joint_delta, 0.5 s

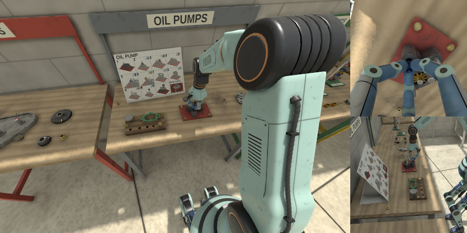R joints 5 22 97 1 51 -2, 488 -44 95, 1 0 -100, 100 -7 1, 8, tips 0 -11 146, 11 6 146, -11 6 146. Torso joints 243. Base. Camera 47 191 633, 59 -15 -79, -25 -97 0

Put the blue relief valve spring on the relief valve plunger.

R500508506500486500492t500508496i490494494m510495494
